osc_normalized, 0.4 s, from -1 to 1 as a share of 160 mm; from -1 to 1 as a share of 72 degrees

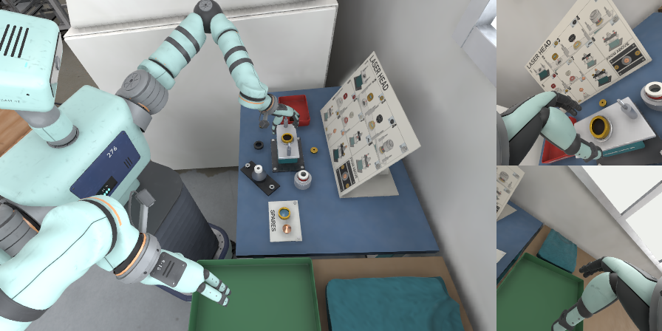R 481 -139 351, 0 0 -100, 100 0 0, 81, tips 13 -10 103, 18 89 104, 3 90 105. L 439 411 149, -1 0 -100, -71 -70 1, 66, tips 12 0 105, 18 -78 106, 3 -78 106. Base. Camera 636 -160 801, -32 48 -82, 91 41 -11

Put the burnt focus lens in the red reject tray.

[-0.003, 0.000, 0.001, 0.000, 0.000, 0.000, -1.00, 0.000, 0.000, 0.000, 0.000, 0.000, 0.000, 0.000, 0.000, 0.000, 0.041, -0.006, -0.053, -0.002, 0.002, -0.068, -0.65, 0.000, 0.000, 0.000, 0.000, 0.000, 0.000, 0.000, 0.000, 0.000, 0.000, 0.000, 0.000]
